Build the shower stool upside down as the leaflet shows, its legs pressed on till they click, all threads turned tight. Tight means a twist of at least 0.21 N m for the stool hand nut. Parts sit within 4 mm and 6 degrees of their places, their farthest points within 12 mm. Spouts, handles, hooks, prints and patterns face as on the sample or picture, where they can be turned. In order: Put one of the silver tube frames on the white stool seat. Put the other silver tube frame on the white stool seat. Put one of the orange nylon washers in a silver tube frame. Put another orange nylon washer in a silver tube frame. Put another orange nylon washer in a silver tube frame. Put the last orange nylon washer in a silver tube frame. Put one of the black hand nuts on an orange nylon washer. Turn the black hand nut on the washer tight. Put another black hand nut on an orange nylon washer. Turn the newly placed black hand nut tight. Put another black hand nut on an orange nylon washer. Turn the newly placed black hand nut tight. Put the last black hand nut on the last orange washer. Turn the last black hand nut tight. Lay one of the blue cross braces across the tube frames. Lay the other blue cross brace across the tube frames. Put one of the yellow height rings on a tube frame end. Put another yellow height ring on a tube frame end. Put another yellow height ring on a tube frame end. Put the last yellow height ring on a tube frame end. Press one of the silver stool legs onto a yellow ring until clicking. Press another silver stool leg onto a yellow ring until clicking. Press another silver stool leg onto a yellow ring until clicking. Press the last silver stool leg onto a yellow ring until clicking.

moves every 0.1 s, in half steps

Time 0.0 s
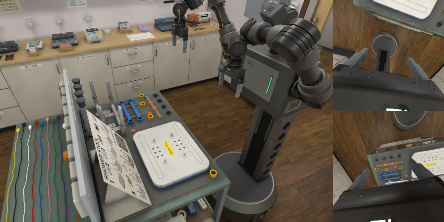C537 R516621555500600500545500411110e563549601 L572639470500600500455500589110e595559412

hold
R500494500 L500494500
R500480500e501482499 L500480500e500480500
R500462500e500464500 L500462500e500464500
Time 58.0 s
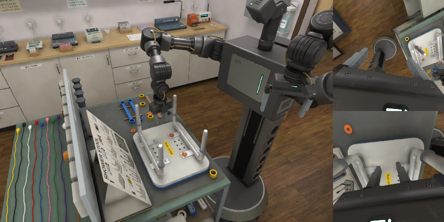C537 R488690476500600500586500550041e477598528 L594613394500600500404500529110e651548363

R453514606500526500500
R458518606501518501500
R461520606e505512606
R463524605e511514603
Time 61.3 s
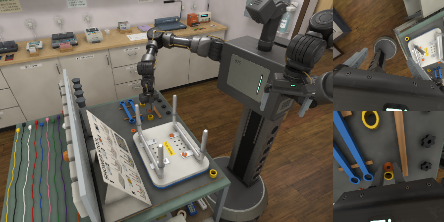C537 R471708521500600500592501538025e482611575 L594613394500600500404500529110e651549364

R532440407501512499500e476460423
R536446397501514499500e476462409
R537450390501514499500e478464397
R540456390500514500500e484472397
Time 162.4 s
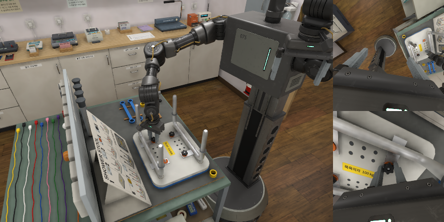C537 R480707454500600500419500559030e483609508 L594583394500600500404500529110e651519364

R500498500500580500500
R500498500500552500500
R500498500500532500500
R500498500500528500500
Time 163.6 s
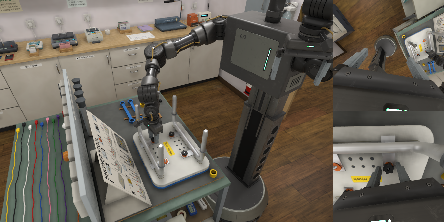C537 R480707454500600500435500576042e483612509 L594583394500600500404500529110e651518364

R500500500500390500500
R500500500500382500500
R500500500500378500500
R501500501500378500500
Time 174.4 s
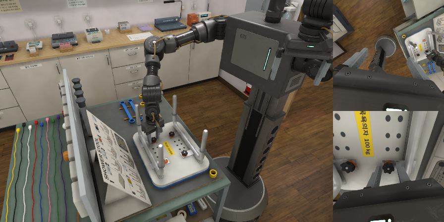C537 R480707454500600500428500431041e483601504 L594583394500600500404500529110e651518363

R500500500500418500481
R500500500499478499500
R500500500500540500500
R500500500500588500500
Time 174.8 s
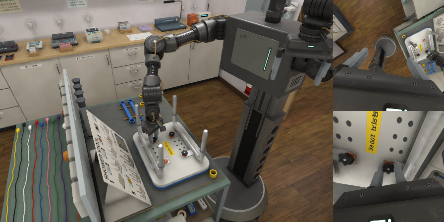C537 R480707454500600500431500427029e483600503 L594583394500600500404500529110e651518363

R500500500500612500500
R500500500500622500492
R500500500500624500500
R500500500500622500500
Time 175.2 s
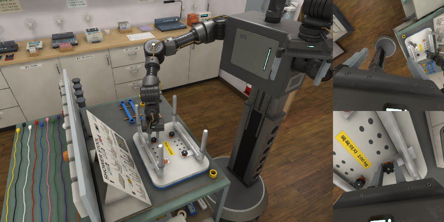C537 R480707454500600500400500501029e483605506 L594583394500600500404500529110e651518364

R500500500500622500500
R500500500500620500500
R500500500500618500500e503522508
R500500500500606500500
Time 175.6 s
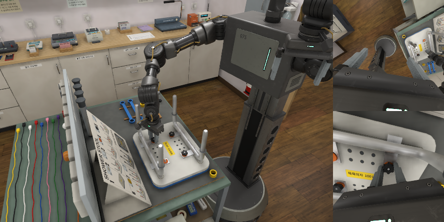C537 R480707454500600500432500573029e483611508 L594583394500600500404500529110e651518364

R500500500500580500512
R500500500500522500500
R500500500500462500500
R500500500500412500500
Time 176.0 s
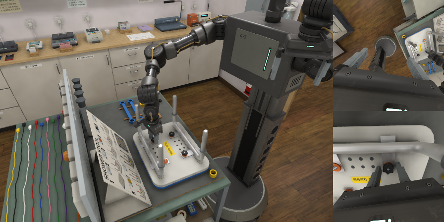C537 R479707454500600500436500576041e483612509 L594583394500600500404500529110e651518363

R501500499500390500500
R500500500500378500500
R501500501500378500500
R500498500500378500500
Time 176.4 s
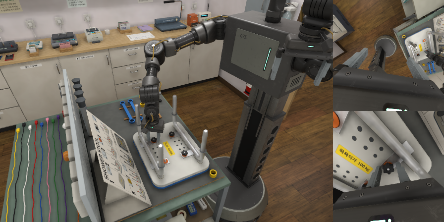C537 R480707454500600500400500506041e483607507 L594583394500600500404500529110e651518363

R500500500500378500500
R500500500500378500500
R500500500500380500500e501464484
R500498500500394500500
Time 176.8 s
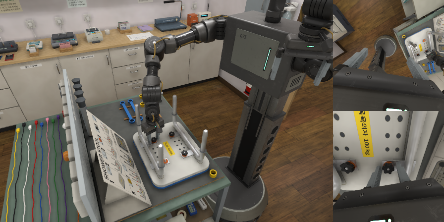C537 R479707454499600500428500431041e483601503 L594583394500600500404500529110e651518363

R500498500499418499481
R500500500499478499500
R499500501500540500500
R500500500500588500500
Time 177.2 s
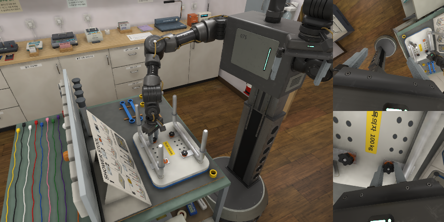C537 R480707454500600500431500427029e483599503 L594583394500600500404500529110e651518364

R500500500500610500500
R500500500500622500492
R500500500500624500500
R500500500500622500500
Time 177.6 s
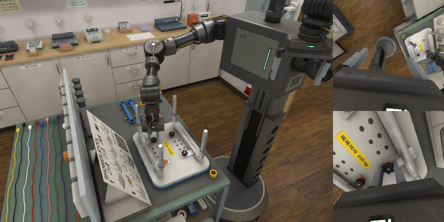C537 R480707454500600500400500500029e482605506 L594583394500600500404500529110e651518364

R500500500500622500500
R500500500500622500500
R500500500500620500500
R500500500500606500500
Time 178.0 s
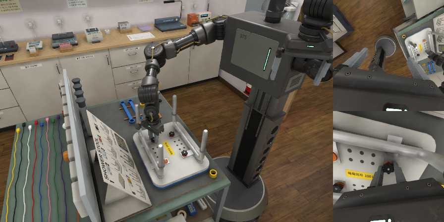C537 R480707454500600500432500573029e483611508 L594583394500600500404500529110e651518364

R500500500500586500500
R500500500500552500500
hold
hold
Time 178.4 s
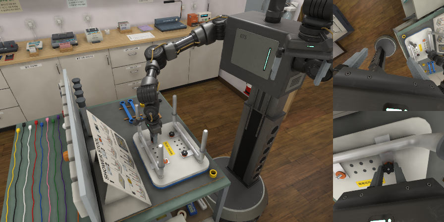C537 R480707454500600500458500591029e484614509 L594583394500600500404500529110e651518364

hold
R500500500500470500512
R500500500500440500500
R500500500500410500500e495474490
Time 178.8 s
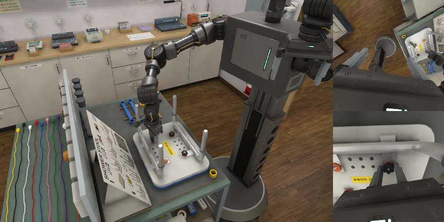C537 R480707454500600500436500577039e483613509 L594583394500600500404500529110e651518363

R500500500500392500500
R500500500500384500500
R500500500500382500500
R500498500500382500500
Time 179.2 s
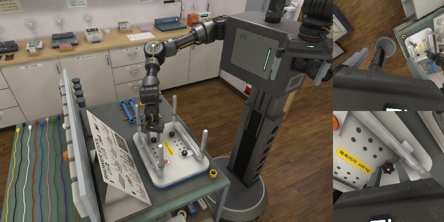C537 R480708454500600500400500509041e483607507 L594583394500600500404500529110e651519364

R500500500500380500500
R500500500500382500500
R500500500500384500500
R500498500500396500500
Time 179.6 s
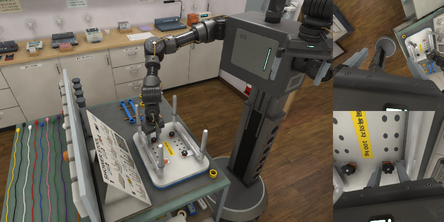C537 R480708454499600500424500435041e483602504 L594583394500600500404500529110e651519364

R500498500499422499481
R500500500499480499500
R499500501500540500500
R500500500500588500500
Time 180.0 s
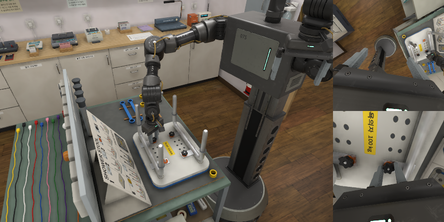C537 R480707454500600500426500433030e483601503 L594583394500600500404500529110e651519364

R499500499500610500500
R500500500500620500500
R500500500500622500492
R500500500500624500500e502524510
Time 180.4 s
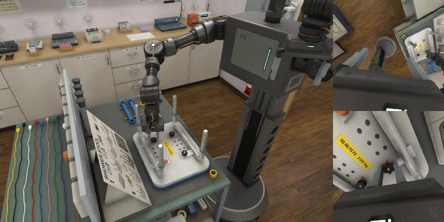C537 R480708454500600500400500507030e483606506 L594583394500600500404500529110e651519364

R500500500500622500500
R499500499500622500500
R500500500500618500500
R500500500500462500500
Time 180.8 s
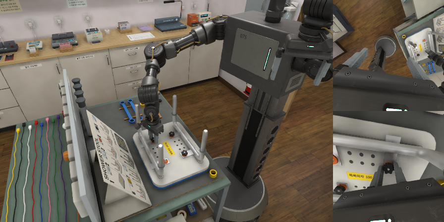C537 R480708454500600500432500573029e483611508 L594583394500600500404500529110e651518363

hold
hold
hold
hold
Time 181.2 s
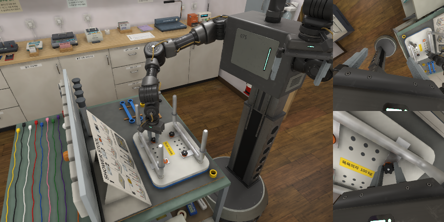C537 R480708454500600500409500541029e483609507 L594583394500600500404500529110e651518363

R501500501500528500500
R501500501500550500500
R501500501500544500500
hold
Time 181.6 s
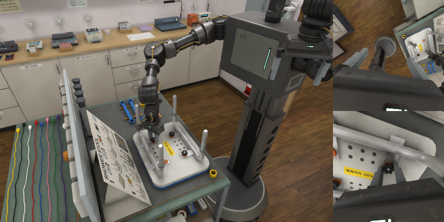C537 R480708454500600500420500560029e483611508 L594583394500600500404500529110e651518363

hold
hold
R501500501500502500512
hold
hold
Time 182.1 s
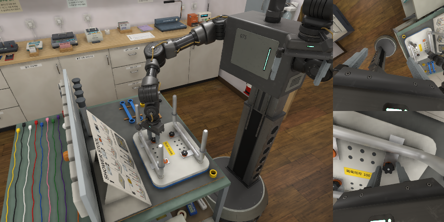C537 R480708455500600500421500561041e483611508 L594583394500600500404500529110e651518363

hold
R500484500500500500503
R500458500
R506432505
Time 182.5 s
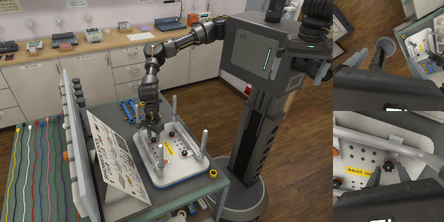C537 R480704455500600500421500561044e482609509 L594583394500600500404500529110e651518363

R517414514e479436519
R524418533e477420528
R525436556e476424546
R518458583e477448572
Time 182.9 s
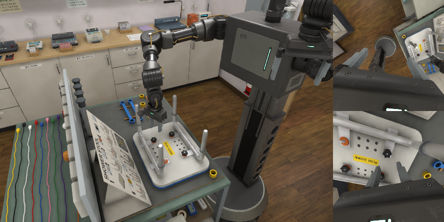C537 R484689460499600500421500561044e478595515 L594583394500600500404500529110e651518363

R512472604501498499500
R507478616
R503484620
R501484622
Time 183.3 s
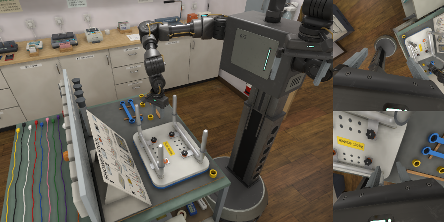C537 R485684482500600500420500561044e475591536 L594583394500600500404500529110e651518363

R501486619
R501488619
R499490619500498500500
R499492622e530490621
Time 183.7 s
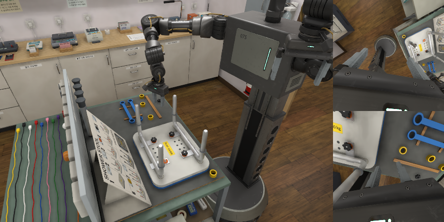C537 R486682505500600500420500560044e477589560 L594583394500600500404500529110e651518363

R497496620e538490620
R499500619e547494617
R499504619
R498512616501498499500
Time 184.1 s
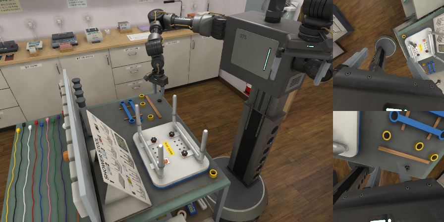C537 R485681529500600499420500560044e486588584 L594583394500600500404500529110e651519363

R498522616
R498538610
R499556603
R499576586
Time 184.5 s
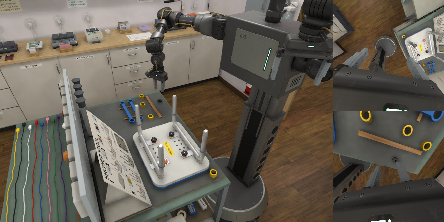C537 R485689551501600500419500559044e499590602 L594583394500600500404500529110e651519363

R498592561
R498592537
R499578516499498501500
R500550503
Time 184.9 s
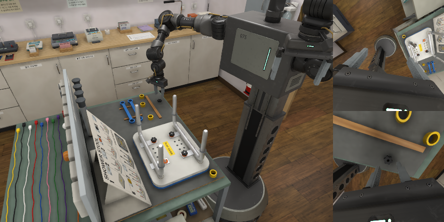C537 R485706560501600500419500559044e500595603 L594583394500600500404500529110e651518363

R501524499
hold
hold
R500498500
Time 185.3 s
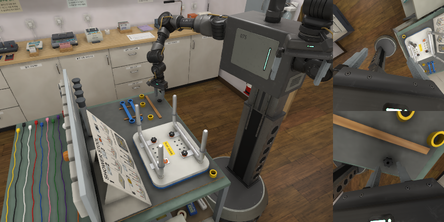C537 R485709560500600500419500559044e500596602 L594583394500600500404500529110e651518363

hold
hold
hold
R500498497
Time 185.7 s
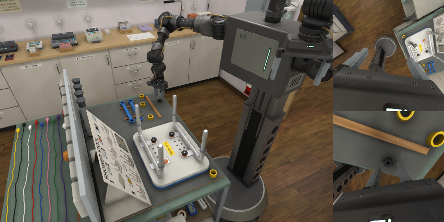C537 R485709560500600500419500559044e500596602 L594583394500600500404500529110e651518363

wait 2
R500500500
hold
R500502500
R500516497
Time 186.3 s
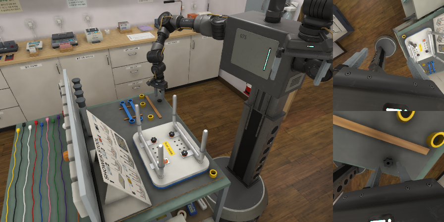C537 R485709560500600500419500559044e499596602 L594583394500600500404500529110e651518363

R498532496
R500540497
R500534497
R500522500
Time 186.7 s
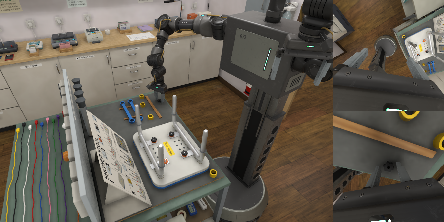C537 R484716559500600500419500559044e497600599 L594583394500600500404500529110e651518363

hold
hold
R501498501501500501460
R500498500501500501460
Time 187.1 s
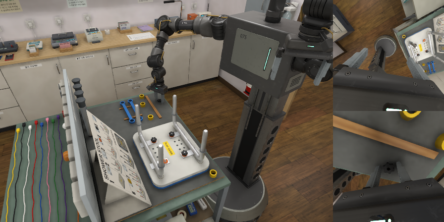C537 R485717559500600500419500559044e497600598 L594583394500600500404500529110e651518363

R500500500500500500460
R499500499500500500469
R500500500
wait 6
R501500501
hold
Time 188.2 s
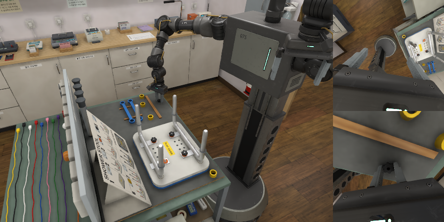C537 R485717559500600500419500559030e497600598 L594583394500600500404500529110e651518363

hold
hold
R500476497
R500450492
R496430463
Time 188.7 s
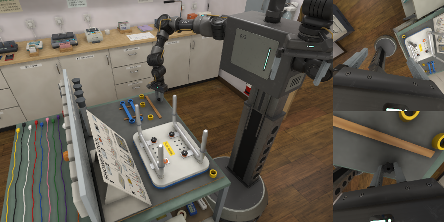C537 R485712559500600500419500559030e498598600 L594583394500600500404500529110e651518363

R493428431e474474473
R491436404e456486445
R489448389501500499500e443490423
R494462383
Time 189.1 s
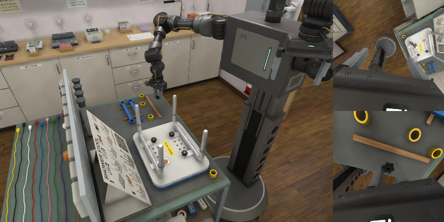C537 R483700542500600500419500559030e491595592 L594583394500600500404500529110e651518363

R497470380
R503478380
R507482378
R510488378e459498383
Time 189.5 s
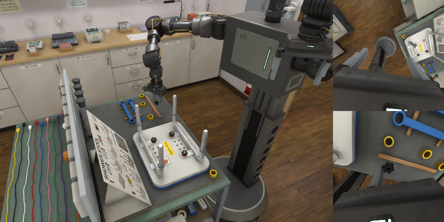C537 R483695519500600500419500559030e481595571 L594583394500600500404500529110e651518363

R511490376
R511492376
R513494378
R515496378
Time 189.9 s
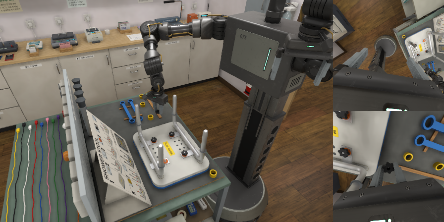C537 R485693494500600501419500559030e475596547 L594583394500600500404500529110e651519364

R515498378
R517498376
R517500376
R517500379
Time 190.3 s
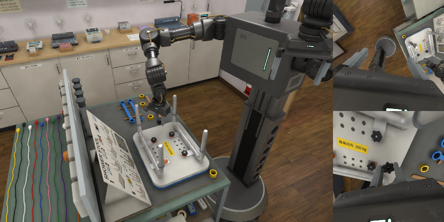C537 R488693470500600501419500559030e477598522 L594583394500600500404500529110e651519364

R517502379e530502389
R517502379e538500385
R517504379
R515508378
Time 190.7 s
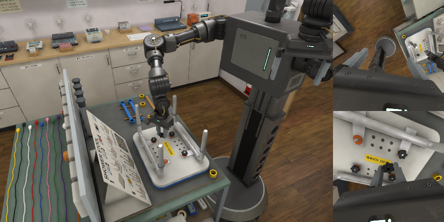C537 R492693446500600501419500559030e484598499 L594583394500600500404500529110e651518363

R516512381
R516520389
R514526406
R509534440
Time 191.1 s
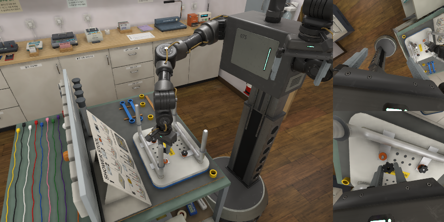C537 R495697424501600501419500559030e498602478 L594583394500600500404500529110e651518363

R502536474
R498530496
hold
R499504501
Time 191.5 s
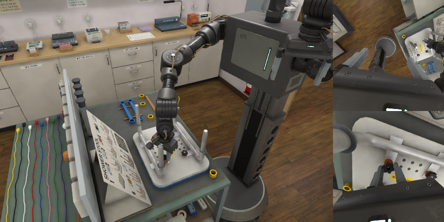C537 R495703420500600500419500559030e503606474 L594583394500600500404500529110e651518363

hold
hold
hold
hold
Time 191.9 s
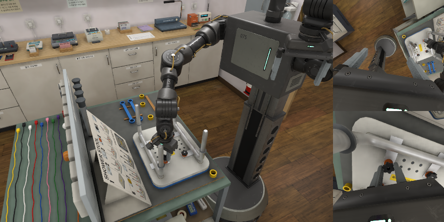C537 R495703420500600500419500559030e503606474 L594583394500600500404500529110e651518363

hold
R501502501
R503506500
R503508500
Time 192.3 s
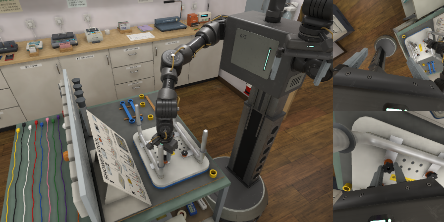C537 R495703420500600500419500559030e503606474 L594583394500600500404500529110e651518363

R501508499
R500508500
R501512501
R501510501
